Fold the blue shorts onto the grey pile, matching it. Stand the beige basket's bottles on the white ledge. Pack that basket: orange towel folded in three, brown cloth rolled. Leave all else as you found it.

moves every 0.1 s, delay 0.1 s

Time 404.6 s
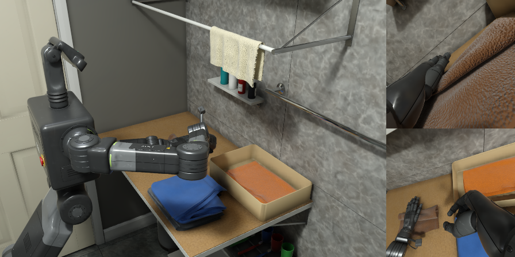C527 R506699602456559568589537525006t515532625i515561625m507544575r490541566l479539560e497649487 L490759676546585527427553458029t556395573i526356597m504347602r482355597l460375583e376720631

R508488457501512504500
R508489458502511503500
R508491459501510503500e486495464
R507493460501510503500
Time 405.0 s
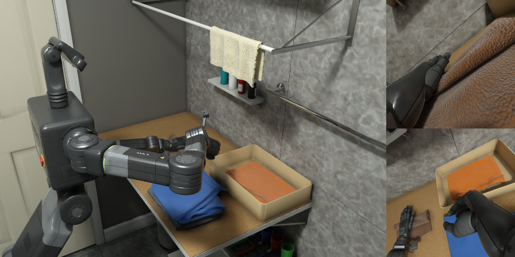C527 R511694582467555577590542509006t515532625i515561625m507544575r490541566l479539560e491647466 L491759676546585527427553458029t556395573i526356597m504347602r482355597l460375583e376720631

R507494461501509503500
R507495462501509503500
R507497463501509503500
R507498466501508503500
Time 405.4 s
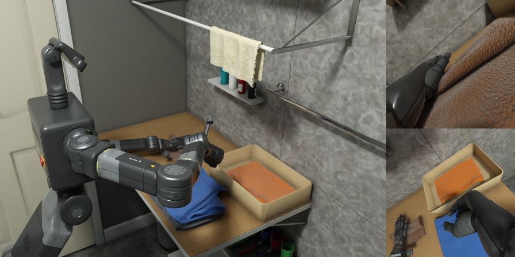C527 R515692566476552582589546497006t515532625i515561625m507544575r490541566l479539560e484648452 L491759676546585527427553458029t556395573i526356597m504347602r482355597l460375583e376720631

R504499478
R501499492
hold
hold
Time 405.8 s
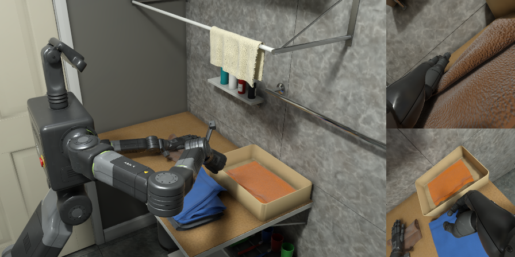C527 R516692560478551583588547494006t515532625i515561625m507544575r490541566l479539560e480648447 L490759676546584527427554458029t556395573i526356597m504347602r482355597l460375583e376720631

hold
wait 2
R498499502 L499500501
hold
hold
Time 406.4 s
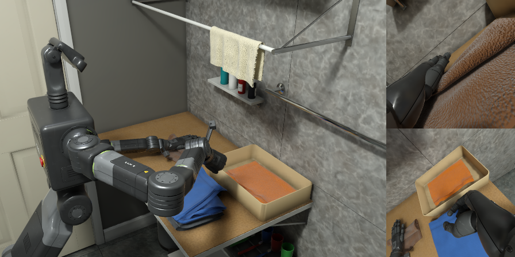C527 R516692561478551583588547494006t515532625i515561625m507544575r490541566l479539560e481648448 L490759676546585527427553458029t556395573i526356597m504347602r482355597l460375583e376720631

L499499501
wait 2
L497499499
L494499498
L492499497
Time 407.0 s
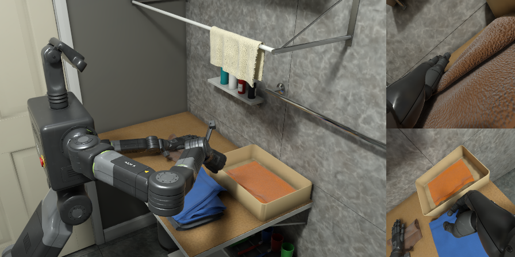C527 R516692561478551583588547494006t515532625i515561625m507544575r490541566l479539560e481648448 L490759676546584527427553458029t556395573i526356597m504347602r482355597l460375583e375721631

L492500496
L491499495e491499499
R499499501500501500500 L489499494
L487499494
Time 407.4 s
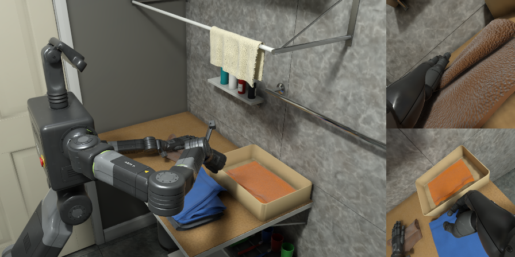C527 R516692561478551583588547494006t515532625i515561625m507544575r490541566l479539560e481648448 L487759675546584527427554458029t556395573i526356597m504347602r482355597l460375583e372721630

L486500493
R499498500 L485498493
L485499492
L484499492
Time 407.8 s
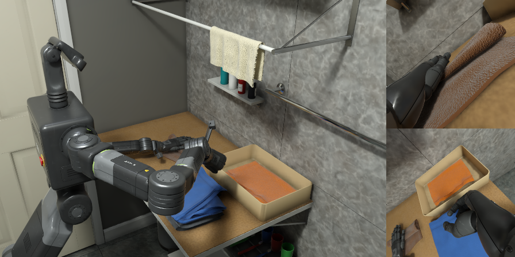C527 R516692561478551583588547494006t515532625i515561625m507544575r490541566l479539560e481647448 L482759672546584527427554458029t556395573i526356597m504347602r482355597l460375583e366722629

L484499491
L485499492
L486499493
L488499494
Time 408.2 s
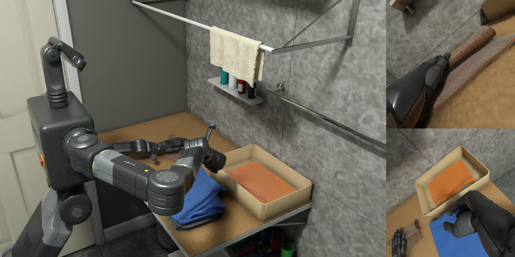C527 R516692561478551583588547494006t515532625i515561625m507544575r490541566l479539560e481647448 L475758667546584527427554458029t556395573i526356597m504347602r482355597l460375583e358724626

L489499494
L491499495
L491500496
L493499497
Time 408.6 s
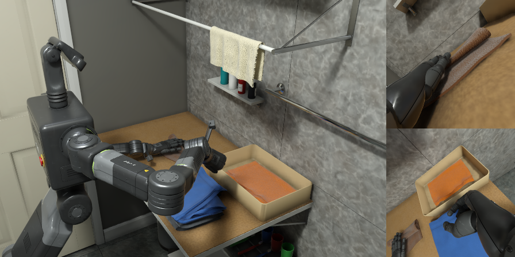C527 R516692561478551583588547494006t515532625i515561625m507544575r490541566l479539560e481647448 L471758665546584527427554458029t556395573i526356597m504347602r482355597l460375583e355724624

L494500497
hold
hold
hold
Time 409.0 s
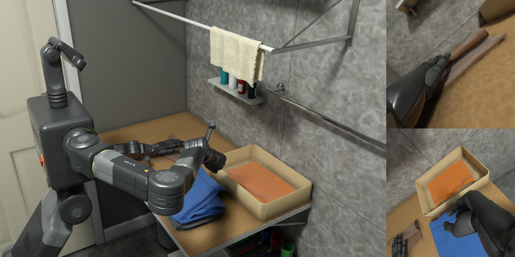C527 R516692561478551583588547494006t515532625i515561625m507544575r490541566l479539560e481647448 L469758664546584527427554458029t556395573i526356597m504347602r482355597l460375583e352724623

hold
hold
hold
L500500501
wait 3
L504497501
L509494503499500501500
L514493504
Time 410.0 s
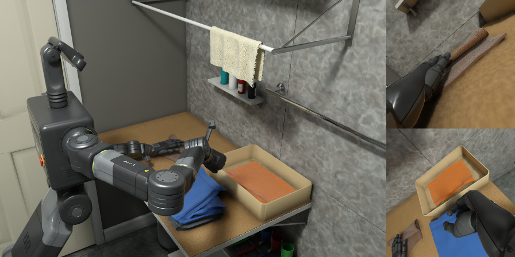C527 R516692561478551583588547494006t515532625i515561625m507544575r490541566l479539560e481647448 L469758664546584527427554458029t556395573i526356597m504347602r482355597l460375583e353724623

L517494505499500501500
L523496505499500502500
L528498506499500503500
L529500506499500503500
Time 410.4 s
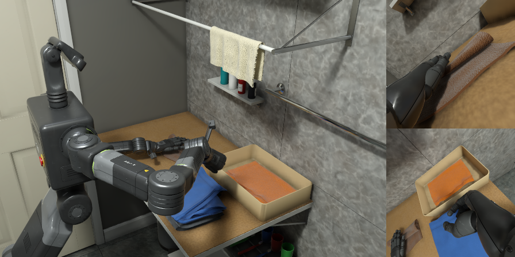C527 R516692561479551583588547494006t515532625i515561625m507544575r490541566l479539560e481647448 L478756666544586526425551457029t556395573i526356597m504347602r482355597l460375583e364723628

L526502505498500503500
L518504503498500503500
L510508502
L503512501499500502500
